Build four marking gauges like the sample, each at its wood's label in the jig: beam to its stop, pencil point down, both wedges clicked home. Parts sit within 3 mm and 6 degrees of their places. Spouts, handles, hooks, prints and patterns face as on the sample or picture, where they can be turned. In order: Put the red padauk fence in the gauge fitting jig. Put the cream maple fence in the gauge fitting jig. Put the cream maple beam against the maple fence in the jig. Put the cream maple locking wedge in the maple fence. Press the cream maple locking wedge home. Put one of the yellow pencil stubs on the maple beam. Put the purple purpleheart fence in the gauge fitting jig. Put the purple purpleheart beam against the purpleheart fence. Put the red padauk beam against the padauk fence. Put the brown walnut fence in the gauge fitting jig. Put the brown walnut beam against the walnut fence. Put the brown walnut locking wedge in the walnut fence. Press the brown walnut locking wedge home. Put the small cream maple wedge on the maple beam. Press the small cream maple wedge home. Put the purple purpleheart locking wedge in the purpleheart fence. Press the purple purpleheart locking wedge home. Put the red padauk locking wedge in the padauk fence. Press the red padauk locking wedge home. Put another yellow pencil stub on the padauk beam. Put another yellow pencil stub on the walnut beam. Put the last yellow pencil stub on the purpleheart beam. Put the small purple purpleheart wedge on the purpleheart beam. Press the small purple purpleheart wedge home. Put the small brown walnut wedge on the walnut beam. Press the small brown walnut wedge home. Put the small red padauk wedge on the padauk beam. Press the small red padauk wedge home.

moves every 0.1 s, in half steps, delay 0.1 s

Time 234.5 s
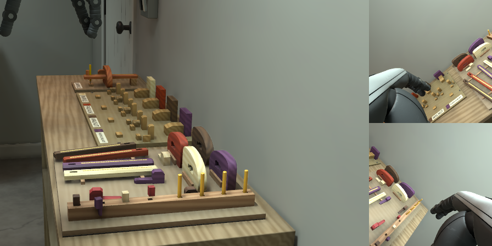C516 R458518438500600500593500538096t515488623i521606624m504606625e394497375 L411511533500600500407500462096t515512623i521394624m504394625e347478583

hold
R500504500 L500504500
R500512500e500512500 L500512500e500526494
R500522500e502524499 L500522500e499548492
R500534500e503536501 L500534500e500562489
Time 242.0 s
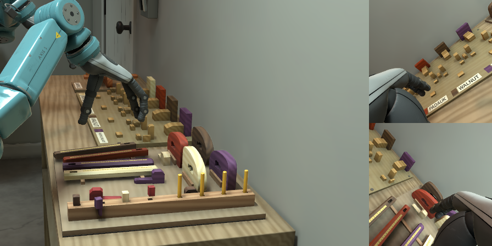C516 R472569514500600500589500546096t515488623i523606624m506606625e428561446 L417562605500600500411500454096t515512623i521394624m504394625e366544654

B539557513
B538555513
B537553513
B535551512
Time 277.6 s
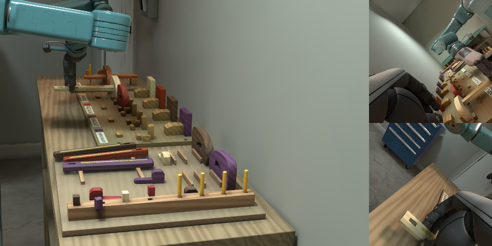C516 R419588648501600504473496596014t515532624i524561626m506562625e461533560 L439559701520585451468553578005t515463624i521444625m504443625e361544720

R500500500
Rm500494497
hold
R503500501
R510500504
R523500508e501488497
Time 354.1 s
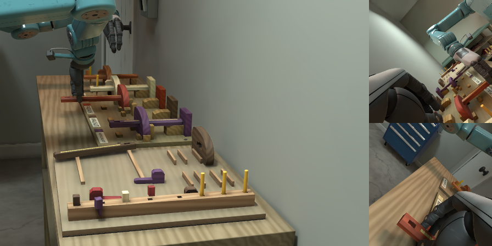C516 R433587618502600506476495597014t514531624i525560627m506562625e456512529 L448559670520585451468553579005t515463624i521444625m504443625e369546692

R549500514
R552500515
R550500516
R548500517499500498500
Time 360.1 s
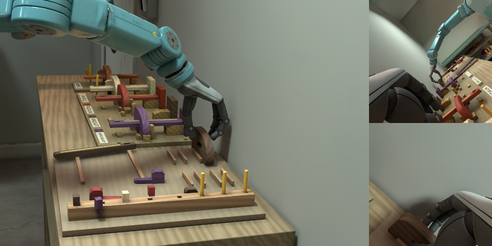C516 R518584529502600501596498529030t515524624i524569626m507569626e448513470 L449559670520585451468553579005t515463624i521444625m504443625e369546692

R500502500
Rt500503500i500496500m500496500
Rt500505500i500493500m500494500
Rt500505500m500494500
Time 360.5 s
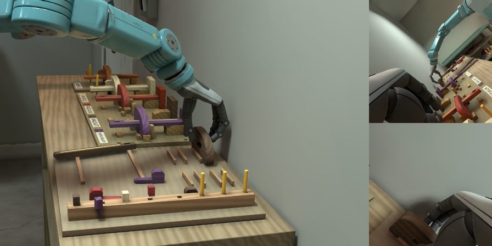C516 R518584529502600501596498529027t515526624i524567626m507567626e448512470 L449559670520585451468553579005t515463624i521444625m504443625e369546692

Rt500505500i499493500m500494500
Rt500504500i499493500m500494500
Rt500504500i500493499m500494499
Rt500501500i500497499m500498499
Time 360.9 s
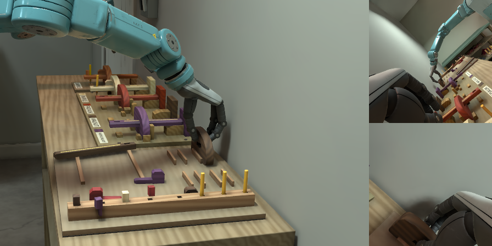C516 R518584529502600501596498529015t515530625i524560626m507560626e448512470 L449559670520585451468553579005t515463624i521444625m504443625e369546692

Rt500507498i499496498m500498498
Rt501513496i499494498m499496498
Rt501517494i498492497m499494497
Rt502515495
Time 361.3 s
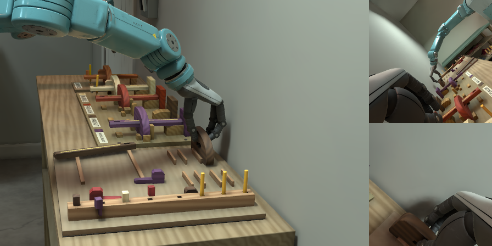C516 R518584529502600501596498529013t515531624i524559626m506560625e448512470 L449559670520585451468553579005t515463624i521444625m504443625e369546692

Ri498491497m500493497
hold
hold
R499484503
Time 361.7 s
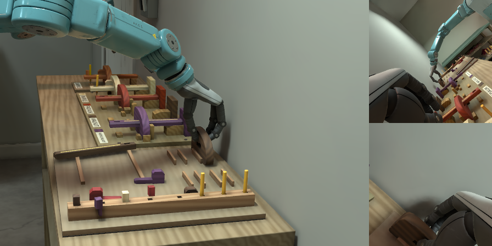C516 R518584529502600501596498529012t515531624i524559626m507559625e448512470 L449559670520585451468553579005t515463624i521444625m504443625e369546692

R494464507
R484436524
R468420544
R453426569
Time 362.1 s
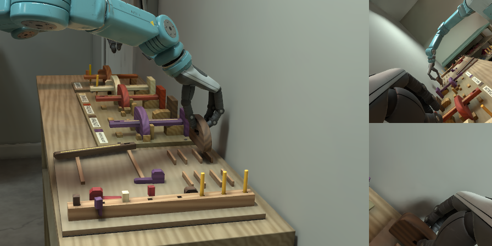C516 R514573534502600501596498529012t515531624i524559626m507559625e447508470 L449559670520585451468553579005t515463624i521444625m504443625e369546692

R440446586e511462537
R433472595e516464550
R431490598
R431500598
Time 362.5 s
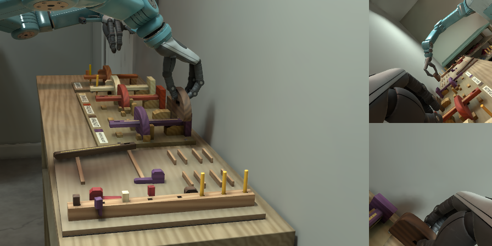C516 R501566553502600500596498529012t515531624i524559626m507559625e450501479 L449559670520585451468553579005t515463624i521444625m504443625e369546693

R431500600500498500500
R431500600e521484582
R431500600e516480591
R431500598e511480593
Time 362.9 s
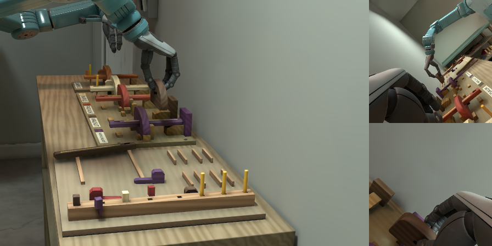C516 R487566574502600500596498529012t515531624i524559626m507559625e454498496 L449559670521585451468553579005t515463624i521444625m504443625e369546692

R432502596
R437502593
R440506586501498502500
R453518565e496506573
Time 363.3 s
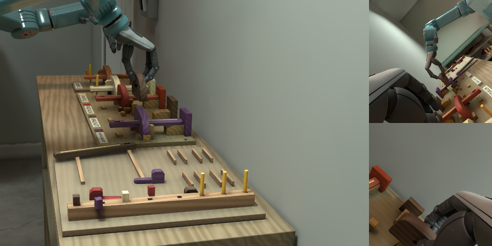C516 R474566593502600500595498530012t515531624i524559626m507559625e455497515 L449559670520585451468553579005t515463624i521444625m504443625e369545692

R470532543
R487536521
R496530506
R500516500
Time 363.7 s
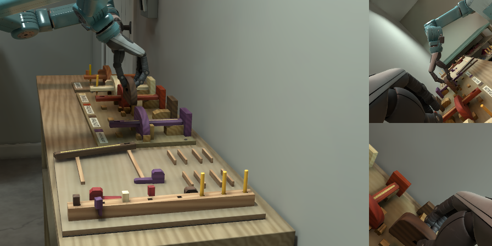C516 R470573599501600500595499530012t515531624i524559626m507559625e455500522 L449559670520585451468553579005t515463624i521444625m504443625e369546692

hold
hold
hold
R505504502
R508512503501502502500
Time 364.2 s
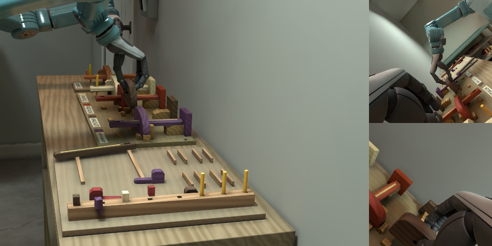C516 R470574599501600501595499530012t515531624i524559626m507559625e455501523 L449559670520585451468553579005t515463624i521444625m504443625e369546692

R506524504
R503532501
R500532500
R502526499
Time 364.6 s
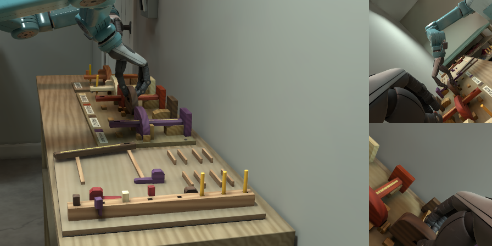C516 R471580599500600501596499529012t515531624i524559626m507559625e456505524 L449559670520585451468553579005t515463624i521444625m504443625e369546692

R500524500e500506506
R500520500e500508506
R500514500e501504502
R502508499t501511497i499493498m499496499
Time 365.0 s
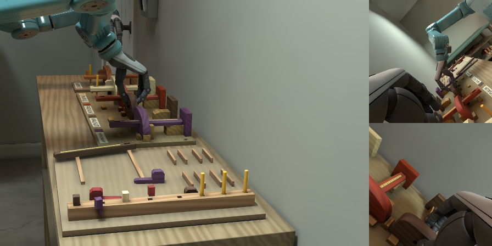C516 R471584599501600501596499529012t515531624i524559626m507559625e456506525 L449559670521585451468553579005t515463624i521444625m504443625e369546692

Rt500504499i500498499m500498499
Rt500499500i500501500m500501500
Rt500499500i500501500
Rt500498500i500502500m500502500
Rt500498500i500502500m500502500
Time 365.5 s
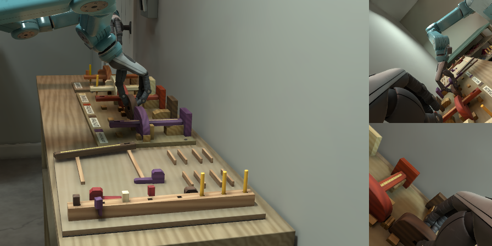C516 R471584599500600501596499529017t515529624i524561626m507561625e456507525 L449559670520585451468553579005t515463624i521444625m504443625e369546693

Rt500495500i500507500m500506500
Rt500494500i500509500m500508500
Rt500497500i500507500
hold
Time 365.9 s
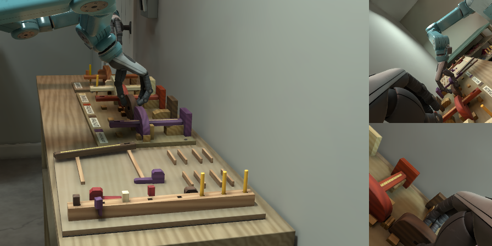C516 R471584599500600501596499529030t515524624i524569626m507569625e456507525 L449559670520585451468553579005t515463624i521444625m504443625e369546692

hold
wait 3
R499484498
R499468492500504500500
R499456472500516500500
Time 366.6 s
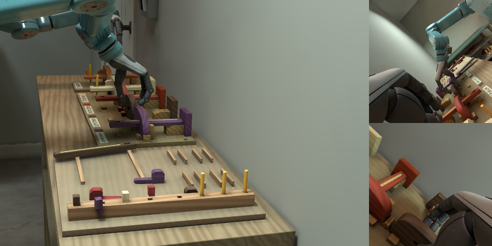C516 R471582599500600501596499529031t515524624i524570626m507570625e456505524 L449559670520585451468553579005t515463624i521444625m504443625e369546692

R497458447500530500500i500499499m500499500
R498470416499548498500
R496490391499560498500i500499500e499480455
R496500380499566498500e499486455
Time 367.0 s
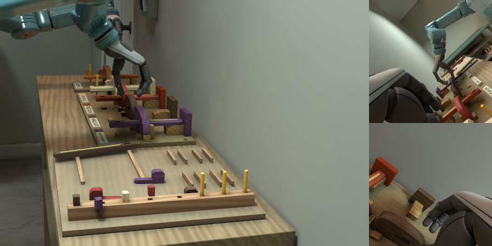C516 R470575586502600501600498504030t515524624i524569625m507569625e456500516 L448559670520585451468553578005t515463624i521444625m504443625e369546692

R496502376498570501500e500492448
R495502374498570501500e500498442
R495502374497570499500e498502442
R495506374497570499500e496506439
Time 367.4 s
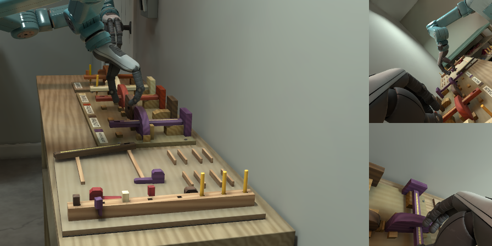C516 R469575561502600501590498456030t515524624i524569626m507569625e456499504 L448559670520585451468553579005t515463624i521444625m504443625e369546693

R497512378498570501500e494508433
R496530387498564501500
R497548404496554502500
R499544435496536502500
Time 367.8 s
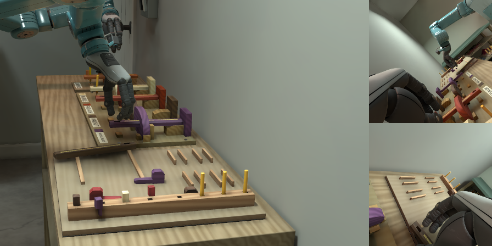C516 R468579536502600499561498420029t515524624i524569626m507569625e455503491 L448559670520585451468553579005t515463624i521444625m504443625e369546692

R500532463497520499500
R500518485499510498500
hold
hold
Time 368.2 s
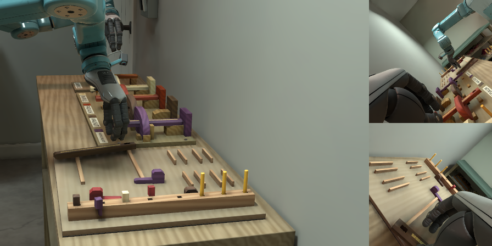C516 R468585529502600498549497413029t515524624i524569626m507569625e455506489 L448559670520585451468553579005t515463624i521444625m504443625e369546692

hold
R498506501499498503500
R500514500499496503500
R500528500
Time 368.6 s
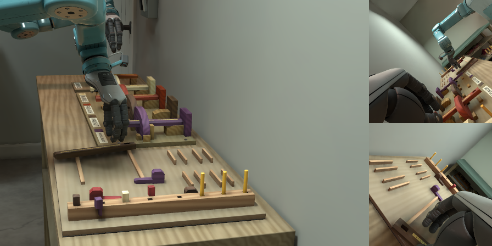C516 R468586529501600497550497413029t515524624i524569626m507569625e455507489 L449559670520585451468553579005t515463624i521444625m504443625e369546692

R500534500
R500530500
R500522500
hold
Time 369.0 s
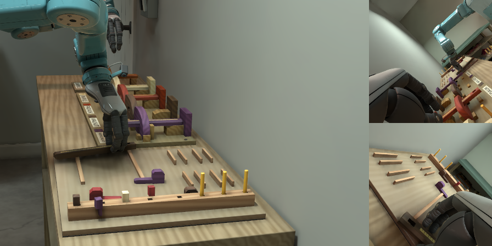C516 R468592529501600497550497414029t515524624i524569626m507569625e456511490 L449559670520585451468553579005t515463624i521444625m504443625e369546692

R500504500
hold
Rt500505500i500494500m500495500
hold
Rt500505500i500494500m500495500
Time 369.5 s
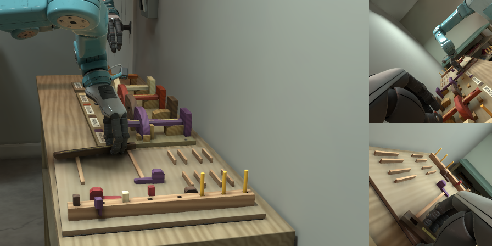C516 R468593529501600497550497414022t515528624i524564626m507565625e456511491 L449559670520585451468553579005t515463624i521444625m504443625e369546692

Rt500504500i500494500m500495500
Rt500504500i500494500m500495500
Rt500499500i500499500m500495500
Rt501504499i499497499m500499499
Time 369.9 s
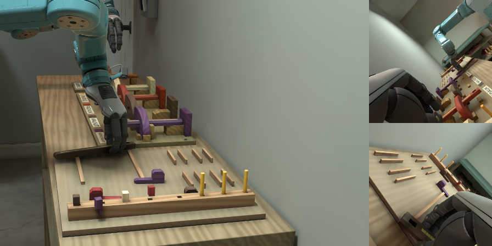C516 R468593529501600497550497413017t515529625i525560626m507561626e456511490 L449559670520585451468553579005t515463624i521444625m504443625e369546692

Rt501510497i499495498m499497498
Rt502516495i498493497m499495497
hold
Rt501515496i499492498m500494498
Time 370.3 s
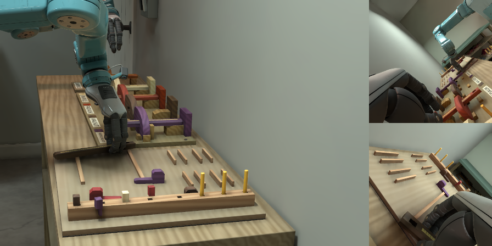C516 R468593529501600497550497413015t515531624i524560625m506561625e456511491 L449559670520585451468553579005t515463624i521444625m504443625e369546692

Rt501514496m500494497
hold
Ri498492497
hold
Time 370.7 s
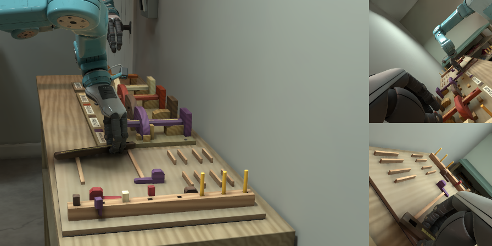C516 R468593529501600497550497413014t515531624i524560626m506561625e456511491 L449559670520585451468553579005t515463624i521444625m504443625e369546692

R500496500500498500500
R498484505500494500500
R498468512500486500500
R497444523500472500500e491458499
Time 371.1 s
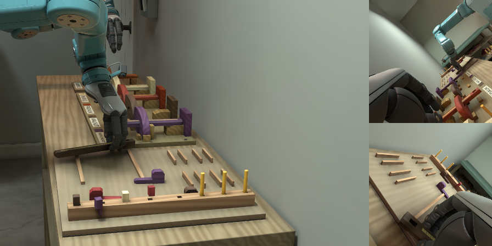C516 R468590531501600497554497416014t515531624i524560626m506561625e456509490 L449559670520585451468553579005t515463624i521444625m504443625e369546692

R494422533500460500500e485444495
R491416545498446501500e483442496
R489426552498436501500e483452496
R489452557498432501500e488468498
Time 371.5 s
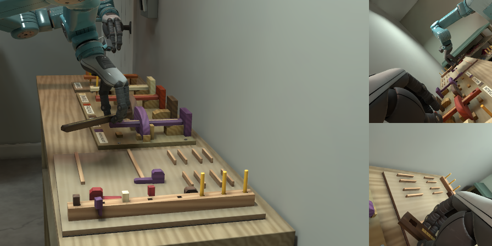C516 R466574539502600497581497441014t515531624i524560626m506561625e453498490 L448559670520585451468553579005t515463624i521444625m504443625e369546692

R490474558501430502500e490478498
R487492557501430502500
R489498557500430500500
R489500557500430500500
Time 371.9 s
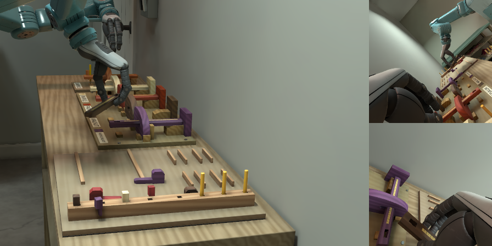C516 R464571551503600498599497487014t515531624i524560626m506561625e451496489 L449559670520585451468553579005t515463624i521444625m504443625e369546692

R489500557500430500500
R484500554500428500500e496504486
R478500550500428500500e495502487
R471500545500430500500e495502483
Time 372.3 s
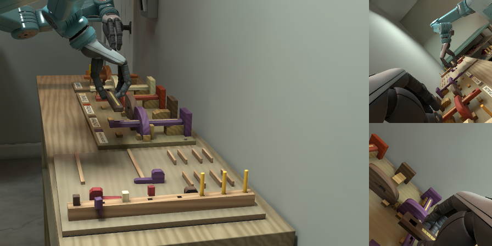C516 R461571563504600499592497538014t515531624i524560626m506561625e451496487 L449559670520585451468553579005t515463624i521444625m504443625e369546692

R465500541500430500500e495500483
R460500538500430500500
R454500536500430500500
R454500534501430502500
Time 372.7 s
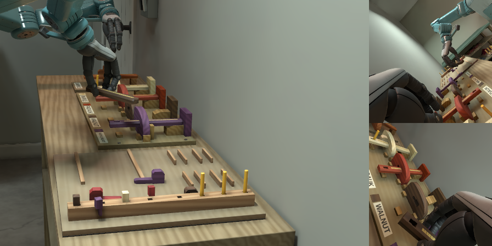C516 R452571571504600500563497578014t515531624i524560626m506561625e450497485 L448559670520585451468553579005t515463624i521444625m504443625e369546692

R454500534501430502500e498490505
R454500536500430500500e498478522
R452502535500428500500e499472533
R456506536500430500500e505486539
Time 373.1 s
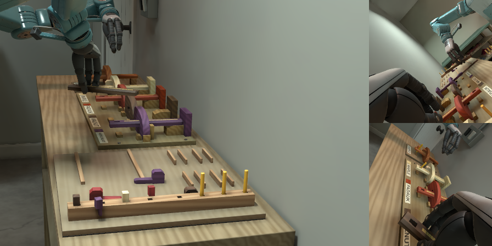C516 R442571578503600502516498599014t515531624i524560626m506561625e450493489 L449559670520585451468553579005t515463624i521444625m504443625e369546692

R459514532502434499500e512506540
R464534528502444499500
R472554520500458500500
R482564514500472500500
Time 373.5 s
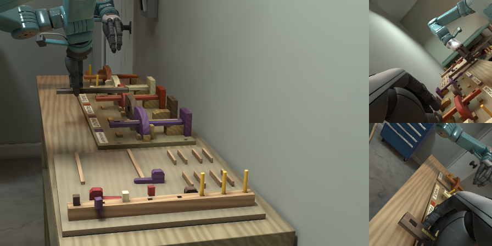C516 R435577584502600503477497597014t515531624i524560626m506561625e454497497 L449559670520585451468553579005t515463624i521444625m504443625e369546692

R490564506500484500500
R496550502
R500532500e506518510
R500516500e502504506
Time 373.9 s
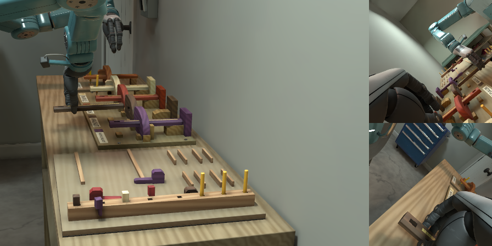C516 R434588585502600504470497595014t515531624i524560626m506561625e457504501 L449559670520585451468553579005t515463624i521444625m504443625e369546693

hold
hold
hold
hold
R507498497501504502500
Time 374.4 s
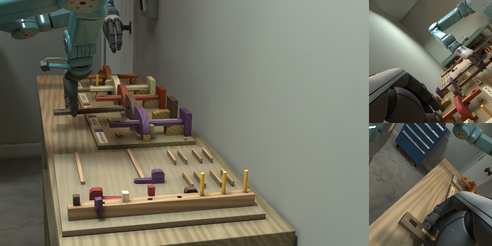C516 R434589585502600504470497595014t515531624i524560626m506561625e457504502 L449559670520585451468553579005t515463624i521444625m504443625e369546692

R513498495502506504500
R519498499
R521498504501502502500e501510493
R518498506e504518488
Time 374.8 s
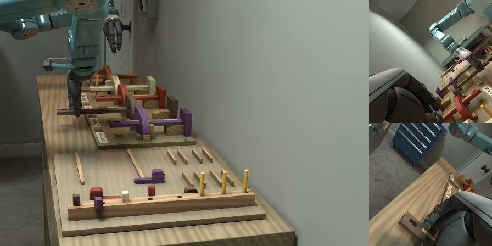C516 R437588585500600504473496596014t515531624i524560626m506561625e457504500 L449559670520585451468553579005t515463624i521444625m504443625e369546692

R512500502e502516490
Re501512497
R503500501
hold
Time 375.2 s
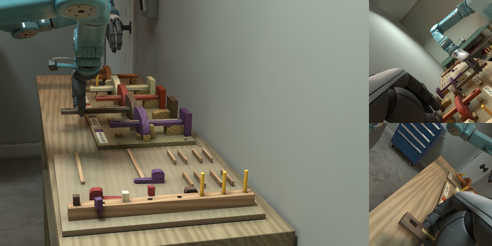C516 R438588585500600504473496596014t515531624i524560626m506561625e457507498 L448559670520585451468553579005t515463624i521444625m504443625e369546692

hold
hold
R505500502
R515500505
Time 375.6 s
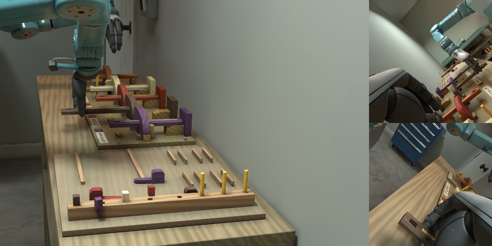C516 R439588586500600504473496596014t515531624i524560626m506561625e457507498 L448559670520585451468553579005t515463624i521444625m504443625e369546692

R528500510
R540500514
R547500515
R550500516500502500500
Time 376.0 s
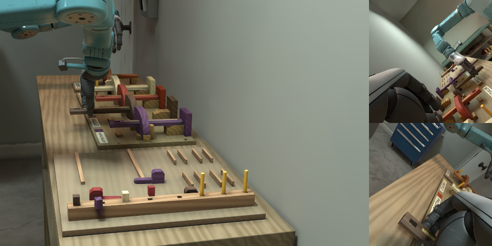C516 R446588588500600504473496596014t515531624i524560626m506561625e458511498 L449559670520585451468553579005t515463624i521444625m504443625e369546692

R550500516
R550500516
R550500516e504516514
R547500515
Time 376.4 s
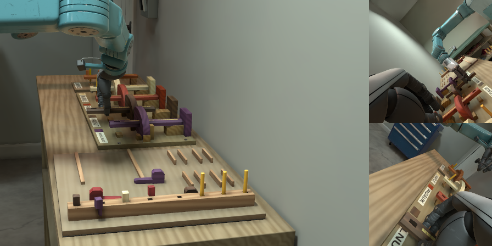C516 R457588591500600504474496596014t515531624i524560626m506561625e459516500 L449559670520585451468553579005t515463624i521444625m504443625e369546692

R538500512501500497500
R530500509
R520498507
R513500505t501511497i499494498m500495498
